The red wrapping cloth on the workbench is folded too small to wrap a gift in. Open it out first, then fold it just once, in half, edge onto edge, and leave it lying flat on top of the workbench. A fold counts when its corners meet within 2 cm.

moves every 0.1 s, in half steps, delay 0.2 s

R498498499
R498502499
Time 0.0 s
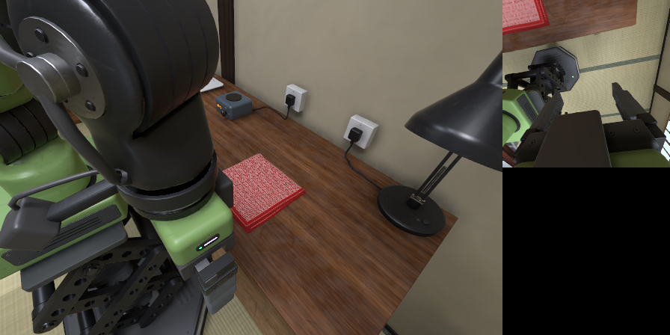C543 R485567279500600500563500422094e435487314

R498512499e500514500
R497526501e500530500
R497540501e500542500
R499546502e502544501
R500550500e503544499
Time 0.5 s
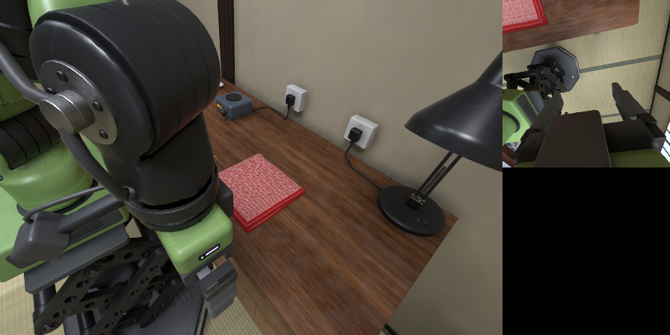C543 R484572279500600500563500422094e435490314

R498544499e500542500
R498538499e500542500
R498536499e499542502
R498538499e500542500
R497538501e498542499
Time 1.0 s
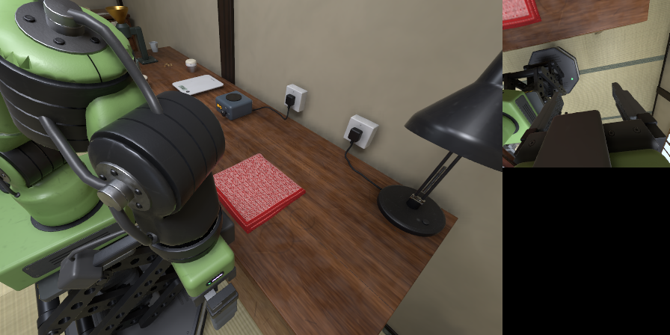C543 R485584279500600500563500422094e436501314

R497540501e498542499
R498540499e500542500
R500538500e500542500
R500538500e500542500
R498534499e497540501
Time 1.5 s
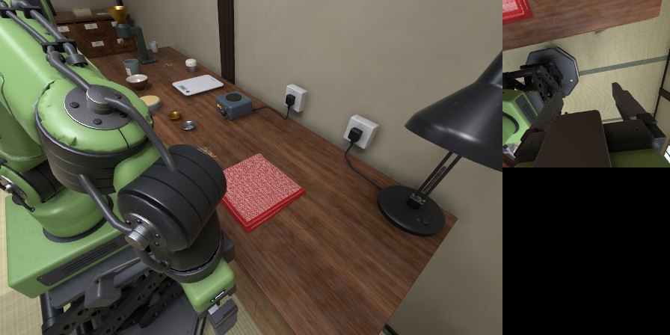C543 R484596279500600500563500422094e436513314

R498520499e496534501
R497506501
hold
hold
hold
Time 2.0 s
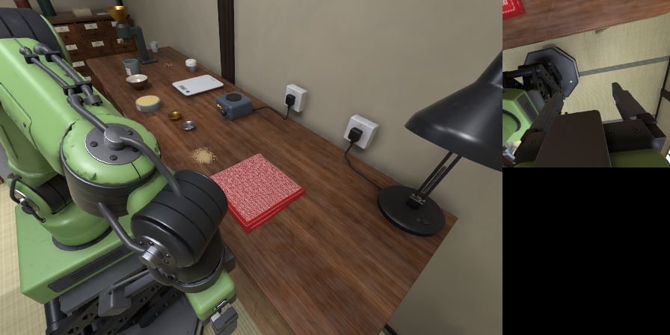C543 R484602279500600500562500422094e435522314

hold
R503502511500492500460
R508506526500484500460
R518510548500472500460
R523512564500460500500
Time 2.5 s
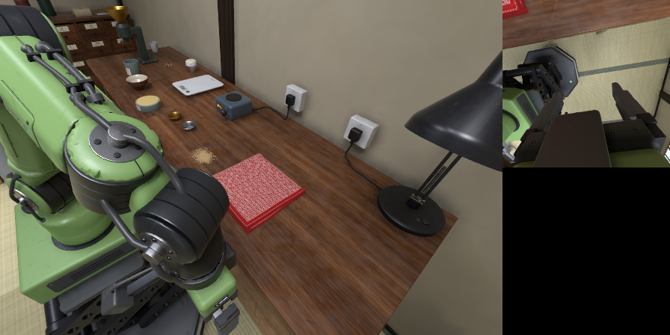C543 R485602281500600500566500424094e435521314

R527514576500454500460
R530516582500450500468
R532516582501448498500
R532516582501448498500
R529516583500450500500
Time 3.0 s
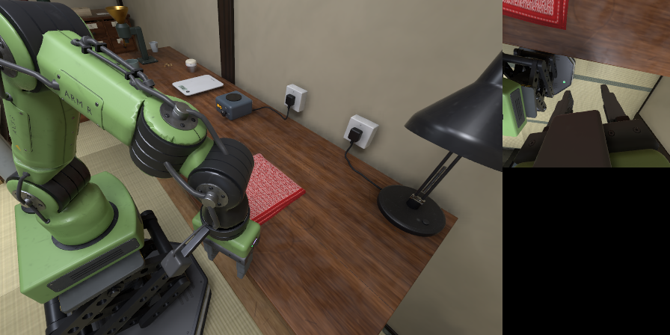C543 R492606299499600500589501455054e438522322

R529516583500450500500
R530516582500450500500
R532516582501450498500
R532516582501448498500
R530514582500448500500
